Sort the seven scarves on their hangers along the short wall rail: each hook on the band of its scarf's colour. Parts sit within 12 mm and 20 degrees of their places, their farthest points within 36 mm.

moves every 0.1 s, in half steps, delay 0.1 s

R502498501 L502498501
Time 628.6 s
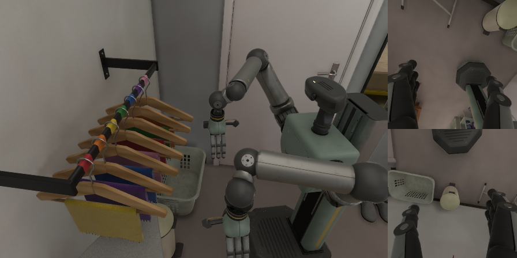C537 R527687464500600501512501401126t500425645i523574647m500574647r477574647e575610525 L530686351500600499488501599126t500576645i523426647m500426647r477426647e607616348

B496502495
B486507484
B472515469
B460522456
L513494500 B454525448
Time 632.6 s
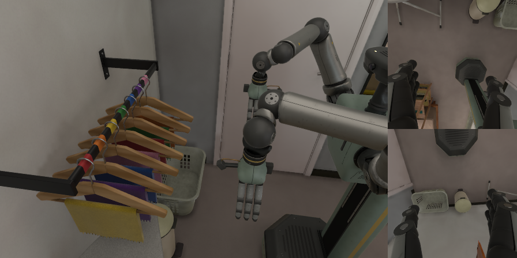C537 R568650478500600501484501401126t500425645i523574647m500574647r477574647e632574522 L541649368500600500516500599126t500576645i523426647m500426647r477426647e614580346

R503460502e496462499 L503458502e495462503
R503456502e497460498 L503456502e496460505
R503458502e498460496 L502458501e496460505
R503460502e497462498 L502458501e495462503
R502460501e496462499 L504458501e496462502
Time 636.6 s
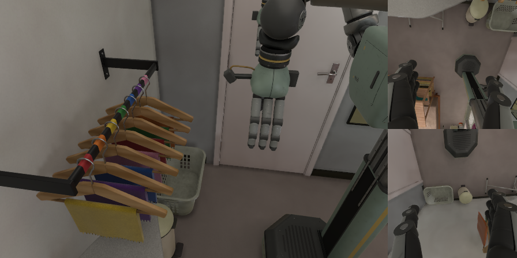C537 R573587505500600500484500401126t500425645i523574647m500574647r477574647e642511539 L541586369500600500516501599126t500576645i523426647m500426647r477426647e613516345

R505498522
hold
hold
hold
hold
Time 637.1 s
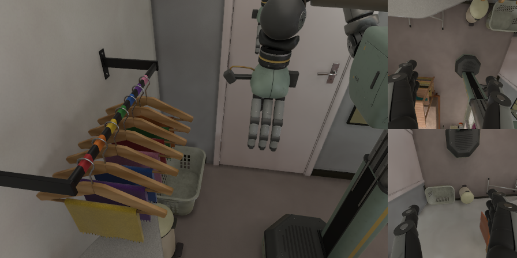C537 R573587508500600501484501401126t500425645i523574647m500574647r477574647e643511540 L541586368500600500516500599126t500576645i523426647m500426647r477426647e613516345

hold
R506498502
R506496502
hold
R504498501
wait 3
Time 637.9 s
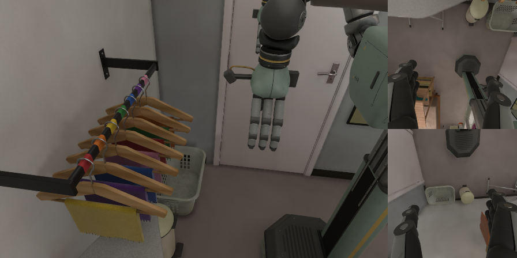C537 R573587508500600501484501401126t500425645i523574647m500574647r477574647e644511540 L541586369500600500516500599126t500576645i523426647m500426647r477426647e613516345

L504496498499498502500
L505492491500494503500
L506488482499488504500
L505486474498484506500e517492495
L508482468499480507500e522488495
L510478462500476510500e529492490
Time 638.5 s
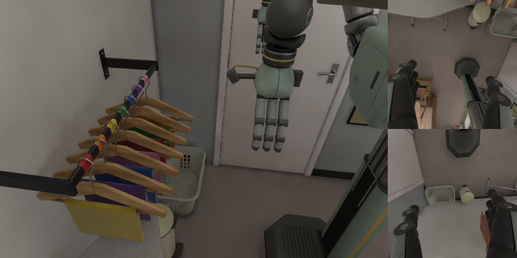C537 R573587508500600501484501401126t500425645i523574647m500574647r477574647e644511540 L541584364496600499506502600126t500576645i523426647m500426647r477426647e618515343

L512476456499472512500e532494485
L516476451499466512500e535492484
L518474445503462512500e542492482
L519474441504460514500e547496479
L521474438503456515500e553498475
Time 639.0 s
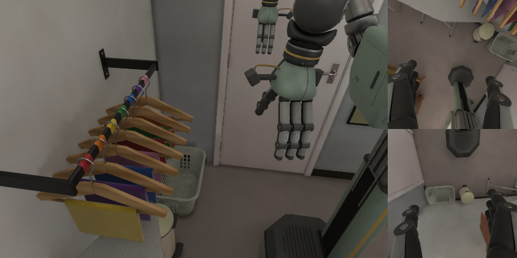C537 R574587508500600501484501401126t500425645i523574647m500574647r477574647e644511540 L544577350485599497475499597126t500576645i523426647m500426647r477426647e630513336

L528478435506454515500e557502473
L531482435509452517500e562506470
L532484434512450517500e562512470
L534488435515448517500e562516470
L535494436519446518500e564522467
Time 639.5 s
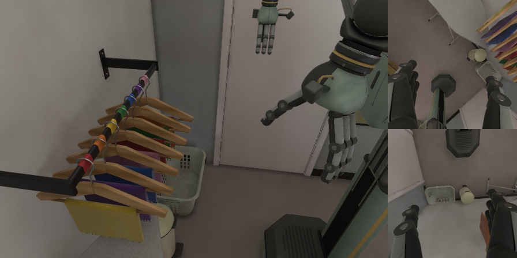C537 R574587508500600501484501401126t500425645i523574647m500574647r477574647e644511540 L550572331471596497436483575126t500576645i523426647m500426647r477426647e648516327

L535500443522446517500e564526467
L534508448525446517500e562532467
L533512452528446517500e560538469
L531518458530448516500e558544469
L526522467532450515500e553548468
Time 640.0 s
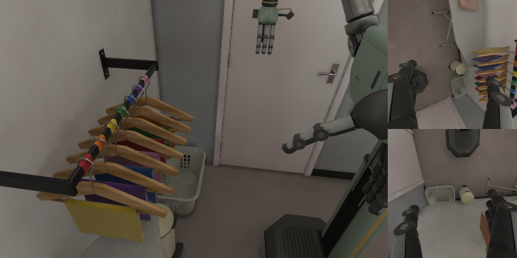C537 R574587508500600501484501401126t500425645i523574647m500574647r477574647e643511540 L559574315456590501413458527126t500576645i523426647m500426647r477426647e666526318

L521526476533454513500e545552469
L517530485537454514500e544556471
L512530491538456513500e539558473
L507530501540460511500e531560474
L502530507541462509500e524560476
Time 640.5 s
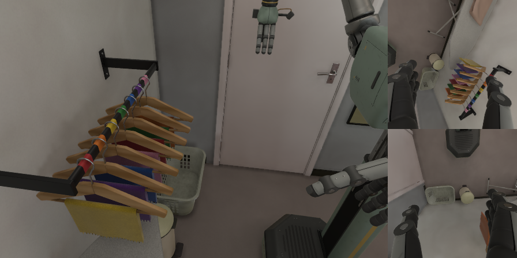C537 R574587508500600501484501401126t500425645i523574647m500574647r477574647e643511540 L563582309443582510420447472126t500576645i523426647m500426647r477426647e678542310

L496530515542466508500e519560476
L492526519541470507500
L490524525541472507500
L489520530539474505500
L488514534538478504500e501552486
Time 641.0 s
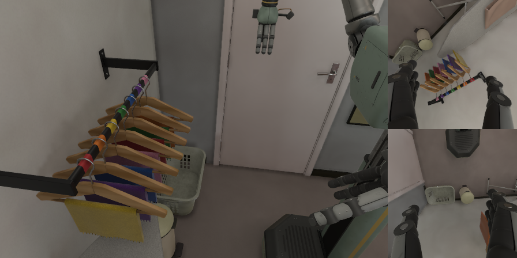C537 R573587508500600501484501401126t500425645i523574647m500574647r477574647e643511540 L560590313433571522438462431126t500576645i523426647m500426647r477426647e682558304

L488510534533482503500e494554485
L488508534532484502500
L487506536532486502500
L487502533529488502500e493534492
L490502533524490501500e489538491
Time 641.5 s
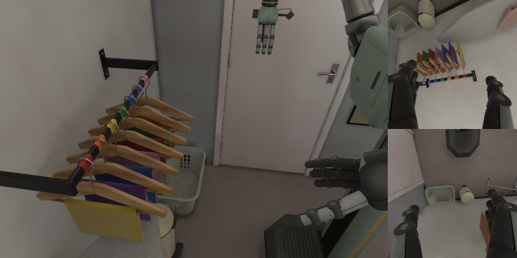C537 R573587508500600501484501401126t500425645i523574647m500574647r477574647e643511540 L556593322427561531452486414126t500576645i523426647m500426647r477426647e682569301

L492500529520492500500e491530493
L494498523517494501500e494522495
L497498520516496500500
L498498516511498499500
L499496512507498501500
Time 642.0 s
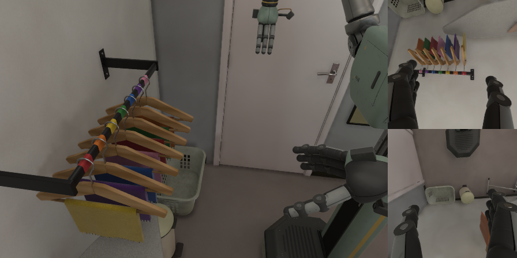C537 R573587508500600501484501401126t500425645i523574647m500574647r477574647e643511540 L553594329425555537457502410126t500576645i523426647m500426647r477426647e680575300

hold
L503498502
hold
L503498502
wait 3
L505496504
L506496505
hold
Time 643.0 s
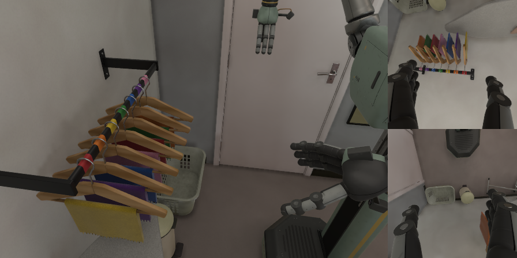C537 R573587508500600501484501401126t500425645i523574647m500574647r477574647e643511540 L553594330424554538458504409126t500576645i523426647m500426647r477426647e680575300

hold
L495502519500496497500
L485508539498492493500
L472518562496492492500
L464522578498492493500
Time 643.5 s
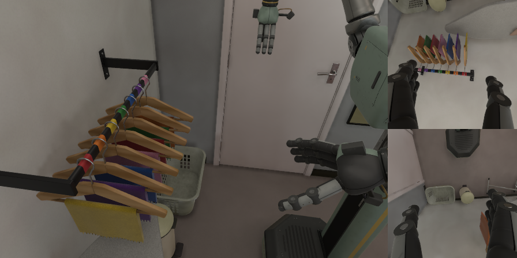C537 R574587508500600501484501401126t500425645i523574647m500574647r477574647e643511540 L550595335425556534462505408126t500576645i523426647m500426647r477426647e674574299

L459526587498492493500
L457528591496492492500
L457528593496490492500
L457528593498490493500
L456528595498492493500
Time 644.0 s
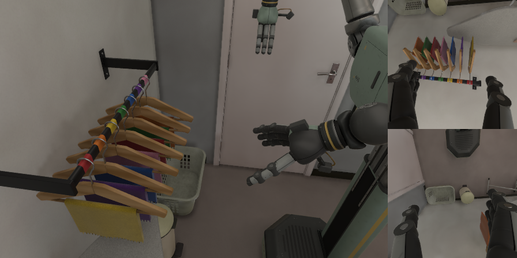C537 R573587508500600501484501401126t500425645i523574647m500574647r477574647e643511540 L537604359427563527470505405126t500576645i523426647m500426647r477426647e643577298

L454528594498492493500
L454526596498492493500e348528553
L457526593496490492500e358516566
Re496500499 L459524590496490492500e379498570
L463524586497492495500e399482570
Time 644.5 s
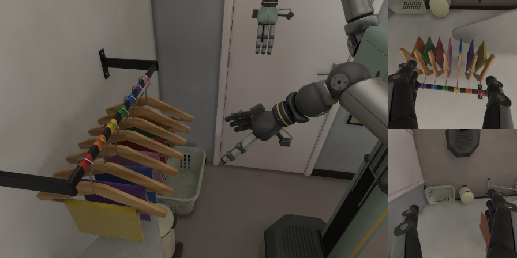C537 R573587508500600501484501401126t500425645i523574647m500574647r477574647e644510540 L524612385430569520478506403126t500576645i523426647m500426647r477426647e605582313

L473518563497496498500e433478552
L482512545e460480535
L494506521e482490516
L501500506
hold
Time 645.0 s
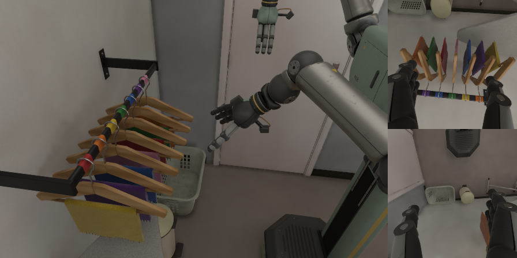C537 R574587508500600501484501401126t500425645i523574647m500574647r477574647e644511540 L518617398431571517481504402126t500576645i523426647m500426647r477426647e595578321

hold
hold
hold
L499498502t500496500i500504500m500504500r500504500
L493498502t500493500i500507500m500507500r500507500e498492503
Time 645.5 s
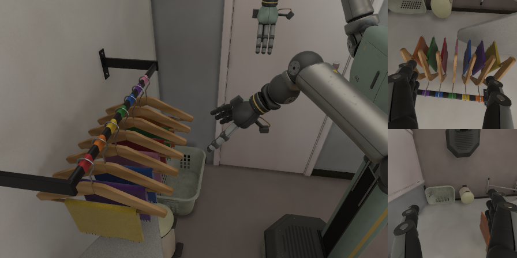C537 R573587508500600501484501401126t500425645i523574647m500574647r477574647e644511540 L518616397431571517481505402126t500576645i523426647m500426647r477426647e595578321

L490498503t500490500i500510500m500510500r500510500e496488505
L488498503t500489500i500510500m500510500r500510500e495488506
L486498504t500491500i500510500m500510500r500510500e490496510
L482498504500498500500t500492500i500511500m500511500r500511500e490502510
L478500505t500494500i500511500m500511500r500511500
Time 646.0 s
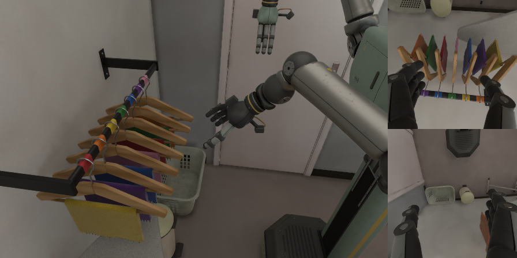C537 R574586508500600501484501401126t500425645i523574647m500574647r477574647e644511540 L514616398431571517481505402104t500562645i523441647m500441647r477441647e594576322

L475500506t500494500i500511500m500511500r500511500
L472498506t500494500i500511500m500511500r500511500
L471498508t500493499i500511500m500511500r500511500
L467498507t500492499i500511500m500511500r500511500
L467500507t500491500i500512500m500512500r500512500
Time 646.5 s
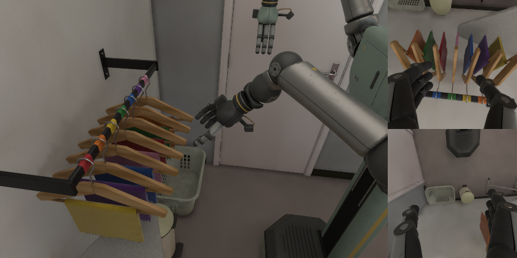C537 R573587508500600501484501401126t500425645i523574647m500574647r477574647e644511540 L505617399431571516482505402079t500554645i523457647m500457647r477457647e590576326

L467500507t500490500i500512500m500512500r500512500
L467500507t500490500i500512500m500512500r500512500
L467500507t500490500i500511500m500511500r500511500
L468500505t500490500i500506500m500506500r500506500
L467500507t500489500i500504500m500504500r500504500
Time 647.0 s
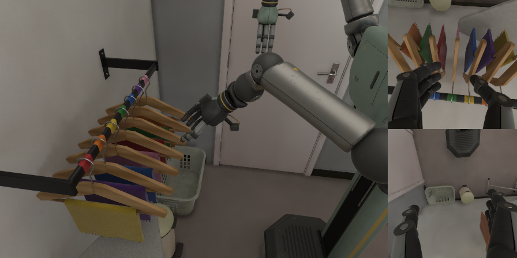C537 R573587508500600501484501401126t500425645i523574647m500574647r477574647e644511540 L495618401431571516482505402050t500541645i523474647m500474647r477474647e586577331

L467498507t500488500
L467500507t500491500
L465500506t500493498i500504499m500504499r500504499
L465500506t500498500i500501500m500501500r500501500
L466502504t500496500
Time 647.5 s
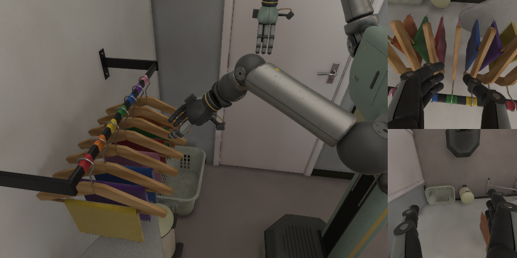C537 R573587508500600501484501401126t500425645i523574647m500574647r477574647e644511540 L484618402431571516482505402033t500528645i523477647m500477647r477477647e582577337

L468502505t500494498i500502499m500502499r500502499
L469502506t500497500i500499500m500499500r500499500
L472502506t500499500
L473502505
L479500504
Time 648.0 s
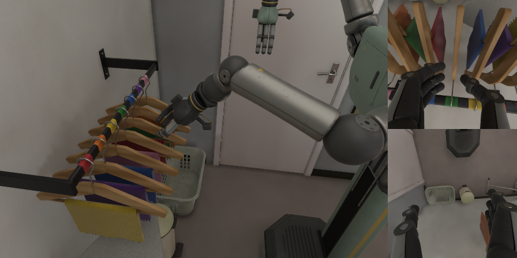C537 R573587508500600501484501401126t500425645i523574647m500574647r477574647e644511540 L475619404431571516482505402030t500525644i523477646m500477646r477477646e578577343

L482500504500498500500
L485500503
L486500502
L490500503
L493500502
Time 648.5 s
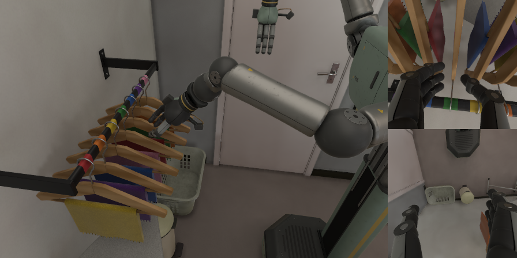C537 R573587508500600501484501401126t500425645i523574647m500574647r477574647e644511540 L469620404431571516482505402031t500525645i523477647m500477647r477477647e576577347

L497498500
hold
hold
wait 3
L504498498
hold
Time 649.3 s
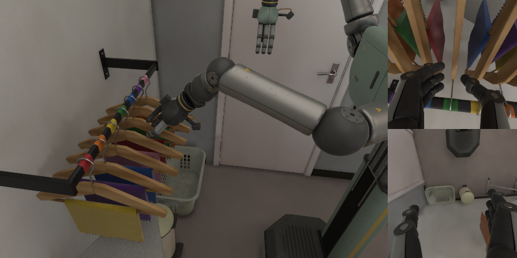C537 R573587508500600501484501401126t500425645i523574647m500574647r477574647e644511540 L468620404431571516482505402031t500525645i523477647m500477647r477477647e576577348

hold
hold
L493514502
L483532502t500499500i500502500m500502500r500502500
L479540504t500496500i500505500m500505500r500505500
L478540505
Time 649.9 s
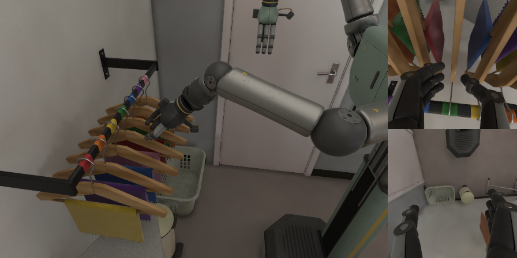C537 R574587508500600501484501401126t500425645i523574647m500574647r477574647e644511540 L466625404431571516483505402030t500525645i523478647m500478647r477478647e575580350

L483536505t500496500i500505500m500505500r500505500
L489528504t500496500i500505500m500505500r500505500
L493514502t500496500i500505500m500505500r500505500
L497508500t500496500i500505500m500505500r500505500
L500502500502498501500t500496500i500505500m500505500r500505500
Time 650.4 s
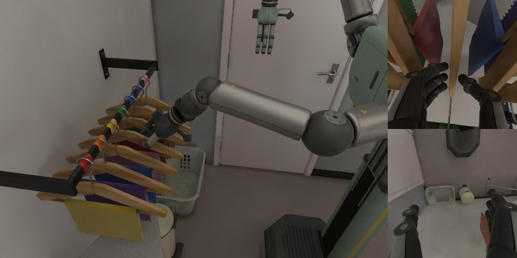C537 R573587508500600501484501401126t500425645i523574647m500574647r477574647e644511540 L461633405431571516482505402017t500519645i523485647m500485647r477485647e574583354

Lt500496500i500505500m500505500r500505500
Lt500496500i500505500m500505500r500505500
Lt500501500i500505500m500505500r500505500
Lt500499500i500501500m500501500r500501500
Lt500489496i500505498m500505498r500505498
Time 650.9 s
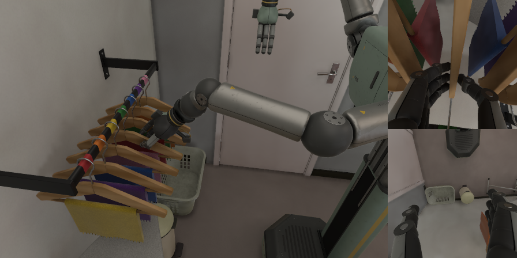C537 R573587508500600501484501401126t500425645i523574647m500574647r477574647e644511540 L461634405431571516483505402010t500518645i523491647m500491647r477490647e574583354

Lt500478490i500509495m500509495r500509495
Lt500472485i500513493m500513493r500513493
Lt500474486
L504496501i500514494m500514494r500514494
L507488501
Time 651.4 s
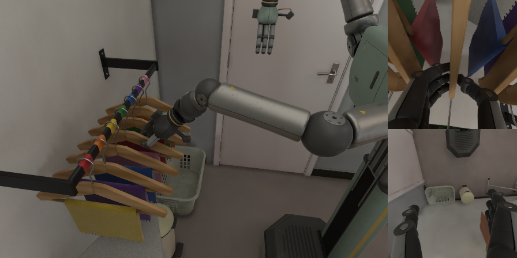C537 R573587508500600501484501401126t500425645i523574647m500574647r477574647e644511540 L461634405431571516483505402006t500514644i523491646m500491646r477491646e574583354

L508478499
L511470499
L516468500
L520468498
L520470498499500502500
